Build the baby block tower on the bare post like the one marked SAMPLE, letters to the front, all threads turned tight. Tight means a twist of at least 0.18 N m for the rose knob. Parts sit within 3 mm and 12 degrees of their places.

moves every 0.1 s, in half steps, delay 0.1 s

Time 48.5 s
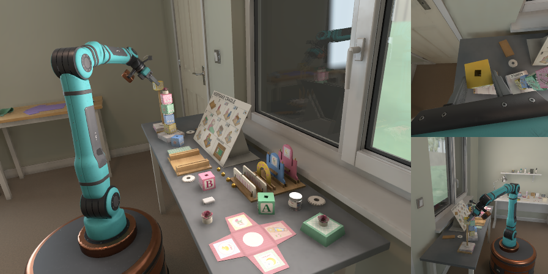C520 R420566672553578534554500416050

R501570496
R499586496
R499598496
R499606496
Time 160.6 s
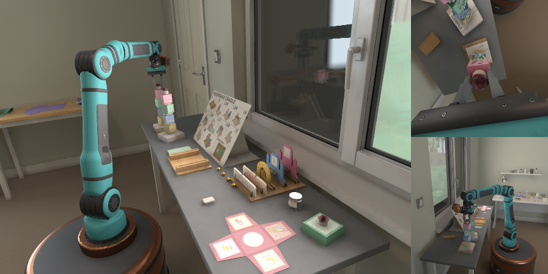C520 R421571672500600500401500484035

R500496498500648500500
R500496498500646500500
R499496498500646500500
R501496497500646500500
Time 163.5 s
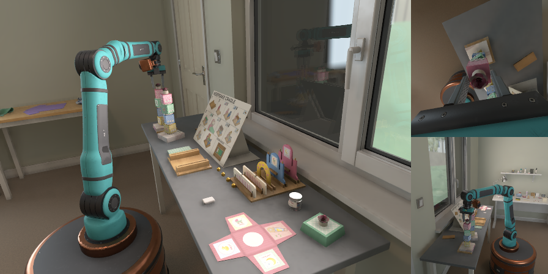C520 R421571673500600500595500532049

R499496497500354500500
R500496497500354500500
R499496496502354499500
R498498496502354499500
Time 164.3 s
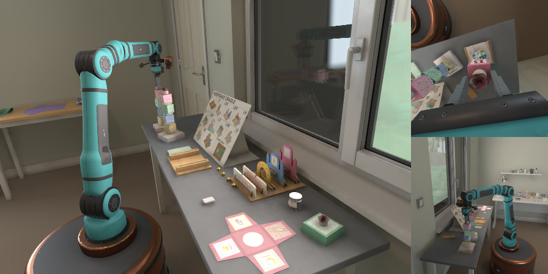C520 R421571673500600500460500591049

R498498496502354501500
R499498496503354500500
R498498496503352501500
R499496498502352499500
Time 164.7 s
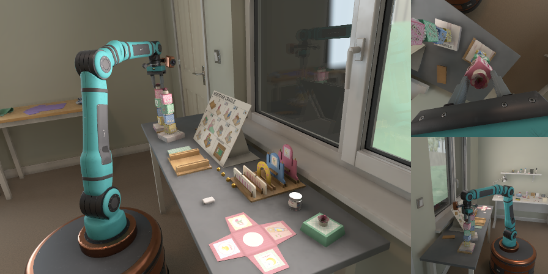C520 R421571673500600499405500531049

R500496498500354500500
R500496498500354500500
R499496497500354500500
R499496497502354501500
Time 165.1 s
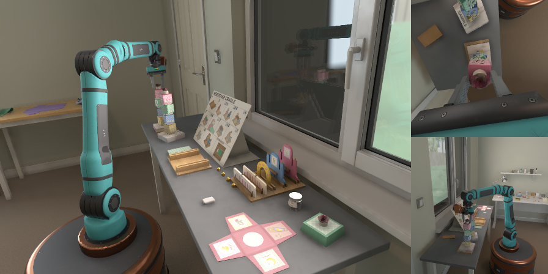C520 R421571673500600500413500450049

R500498497501354501500
R501498497500354500500
R498498496500354500500
R497496496498354500500
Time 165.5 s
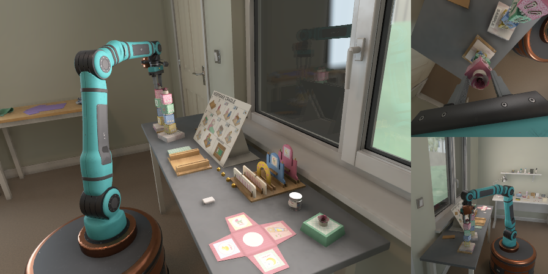C520 R421571673500600500478500402049

R498496496498354500500
R500496498500354500500
R501496498500362500500
R500496497500400500500
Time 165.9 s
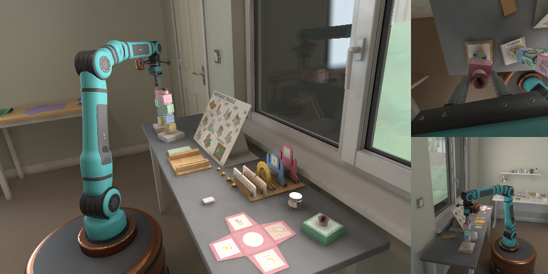C520 R421571673500600500558500418049

R500498497499444501500
R498498497
R499498498500494500475
hold
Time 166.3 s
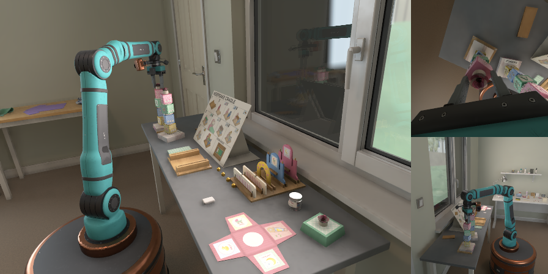C520 R421571673500600500587500451049

hold
hold
R500496496500508500500
R500496496500546500500
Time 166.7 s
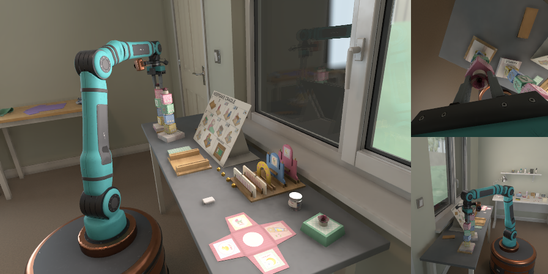C520 R421571673500600500587500452035

R500496496500592500500
R500496496500626500500
R500496497500640500500
R500496497500646500500
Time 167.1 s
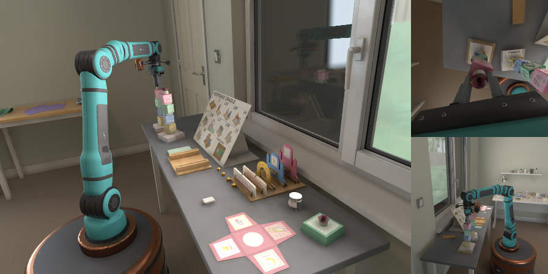C520 R421571673500600500562500421035

R499496497500646500500
R499496498500646500500
R500496498500646500500
R500496498500646500500
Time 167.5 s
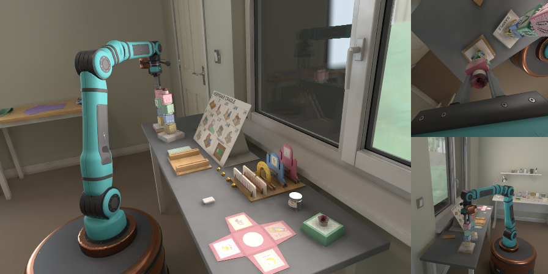C520 R421571673500600500484500401035

R499496498500646500500
R501496497499646498500
R500496497499648499500
R499496497500648500500
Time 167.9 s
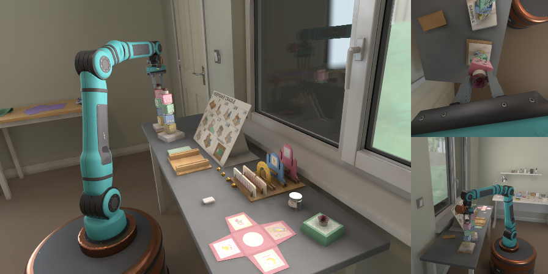C520 R421571673500600500416500446035

R499496497500646500500
R498496498500646500500
R500496498500646500500
R499496498500646500500
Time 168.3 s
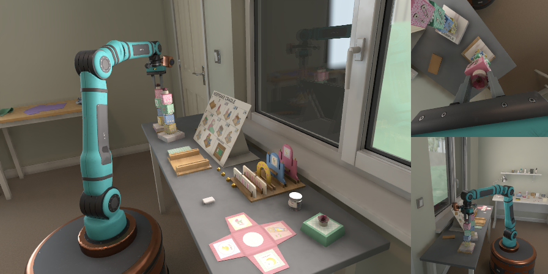C520 R421571672500600500403500526035

R499496498500646500500
R500496497500646500500
R500496497500646500500
R501496498500646500500
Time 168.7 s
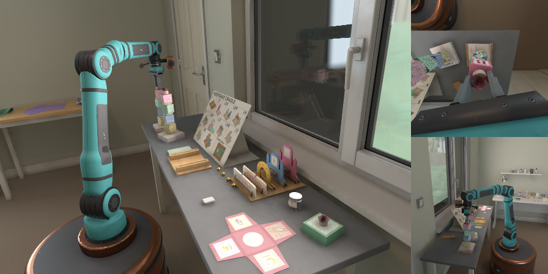C520 R421571673500600500454500589035

R501496498500648500500
R500496498500648500500
R500496498500646500500
R501496497500646500500
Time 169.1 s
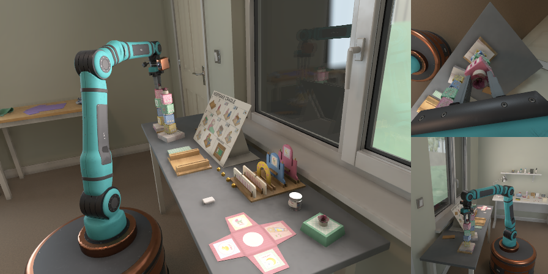C520 R421571673500600500536500593035

R501494497500646500500
R500494497500646500500
R500494496500640500500
R500494496500600500500
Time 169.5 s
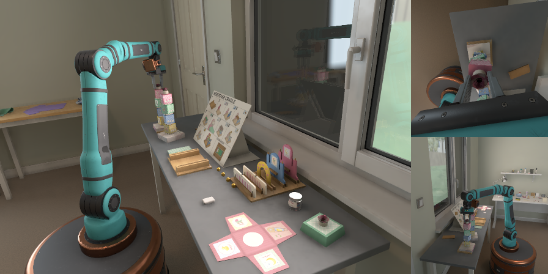C520 R421571673500600500593500536035

R501494496500556500500
hold
hold
hold
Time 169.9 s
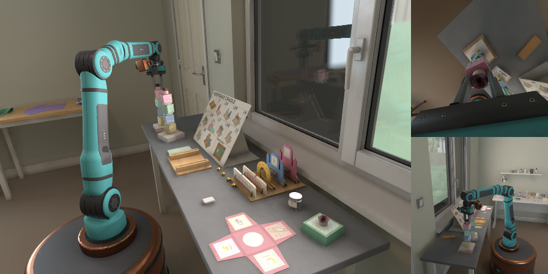C520 R421571673500600500600500493035

hold
R500494496502500500514
hold
hold
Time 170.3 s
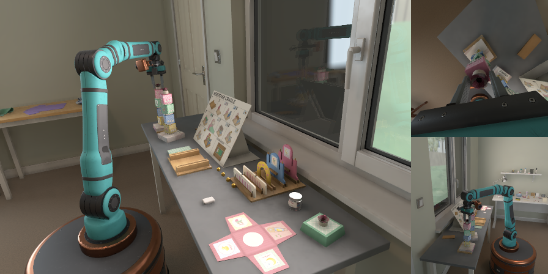C520 R421571672500600500600500492049

hold
R500498498500474500500
R500498498500430500500
R500498498500390500500
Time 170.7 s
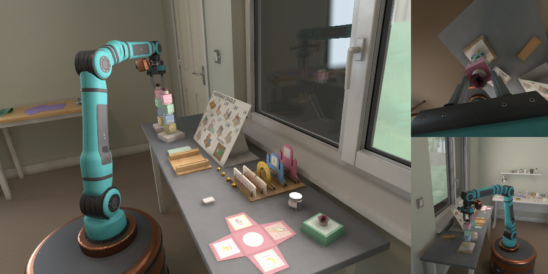C520 R421571672500600500600500499049

R498498498500366500500
R499498498500358500500
R499496497500354500500
R500496497500354500500
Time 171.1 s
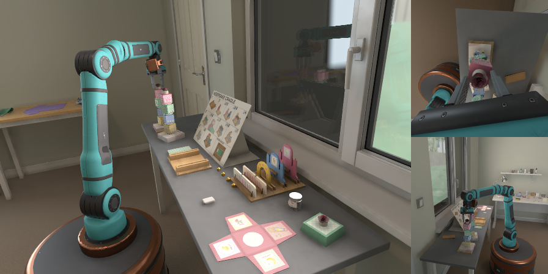C520 R421571673500600500574500567049

R500496497500354500500
R498498496501354497500
R499498496501354498500
R498498496502354498500
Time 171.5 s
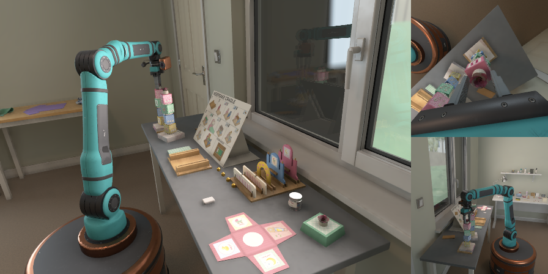C520 R421571673500600500500500600049

R498496498500356500500
R499496497500356500500
R499496497500354500500
R500498497501354501500
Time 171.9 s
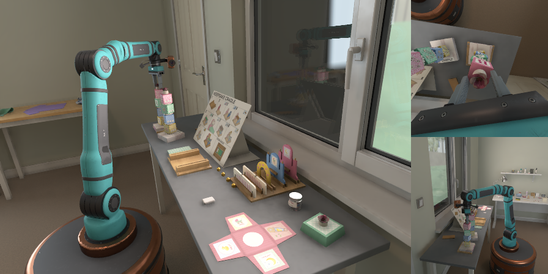C520 R421571673500600499427500568049

R500498497501354502500
R499498498502354499500
R500496498502354500500
R498496498502354500500
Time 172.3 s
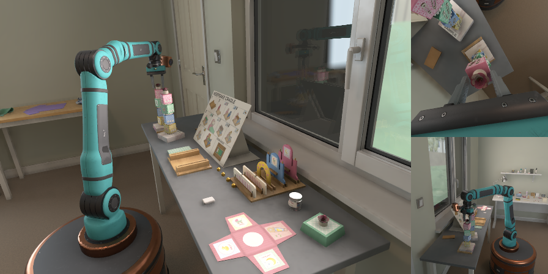C520 R421571673500600500400500491049

R501496496500356500500
R499496497500380500500
R500496497500424500500
hold
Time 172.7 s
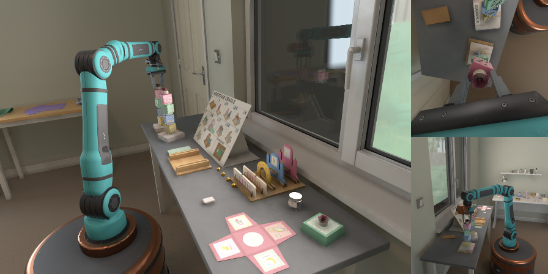C520 R421571673501600500434500425049

hold
R500498497500498500475
hold
hold
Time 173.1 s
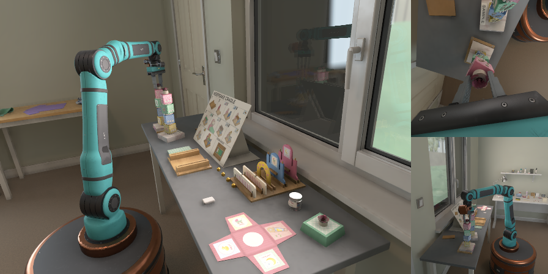C520 R421571673501600500441500419036

hold
R499498498501524502500
R499498498501568502500
R500498497500610500500
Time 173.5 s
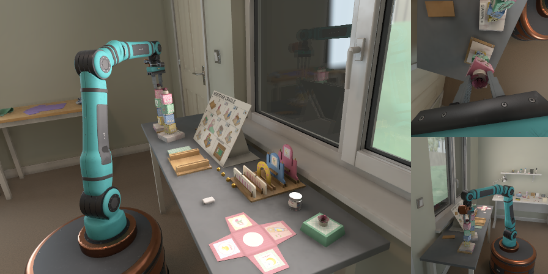C520 R421571673500600500436500423035

R500498497500634500500
R500498497500642500500
R499498497500644500500
R499498498500646500500
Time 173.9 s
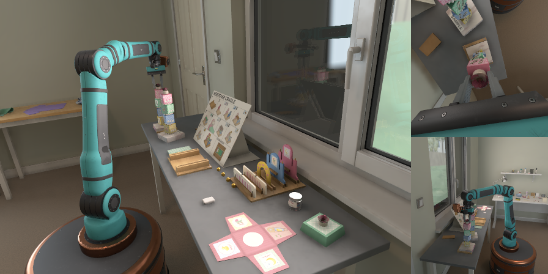C520 R421571673500600500401500486035

R500498498500646500500
R500498498500646500500
R499498498500646500500
R501496497500646500500
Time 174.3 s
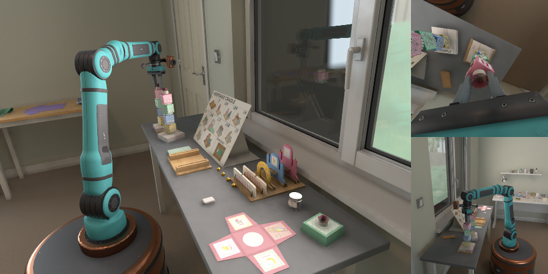C520 R421571673500600500423500563035

R500496497500646500500
R499496497500646500500
R501496498500646500500
R500496498500646500500
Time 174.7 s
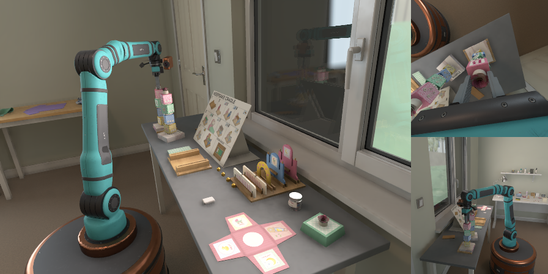C520 R421571673500600500494500600035

R500496498500648500500
R500496498500624500500
R501496497500580500500
R500496497
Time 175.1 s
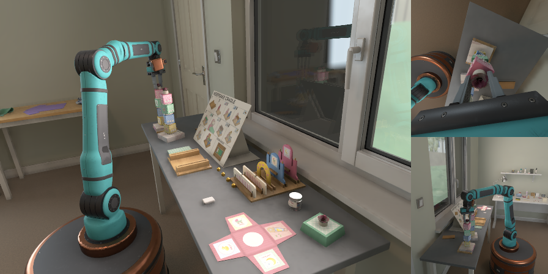C520 R421571673500600500565500576035

hold
hold
hold
R500496497500502500527
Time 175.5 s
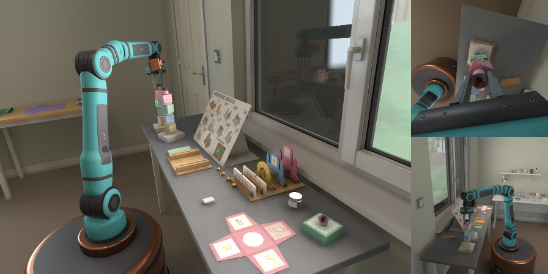C520 R421571673500600500572500570035

hold
hold
hold
R498494496
R498482496
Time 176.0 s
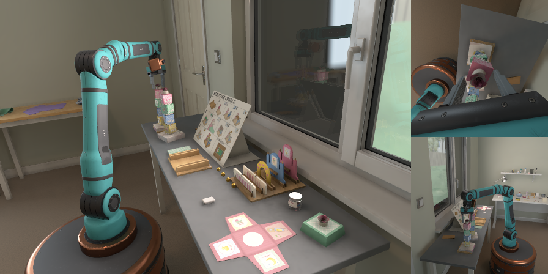C520 R421571673500600500572500569062

R498464496
R497440497
R491420495
R468408487
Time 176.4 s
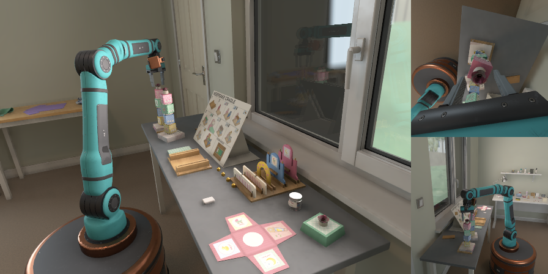C520 R421567672500600500572500569062

R444408478
R428424471
R425446469
R437468474
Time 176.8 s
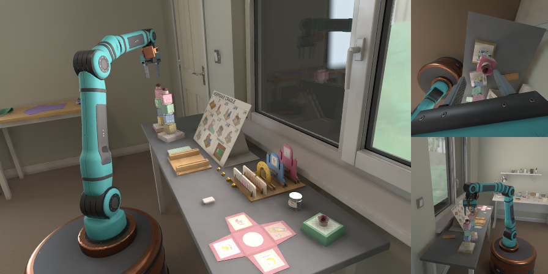C520 R414553670500600500572500569062

R451482479
R471490487
hold
hold
